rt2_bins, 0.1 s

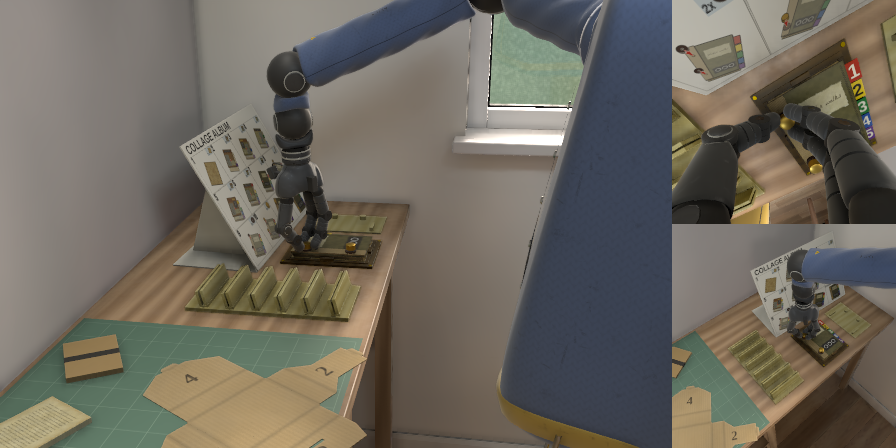R 805 -398 45, -2 -6 -100, -21 -98 6, 6, tips 0 -16 176, 15 9 177, -15 16 178. Base. Camera -86 861 654, 51 -79 -35, -85 -53 -2

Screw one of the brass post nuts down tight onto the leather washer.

0 128 128 128 129 128 127 242 128 128 128 128 128 128 128 128 128 128 128 128
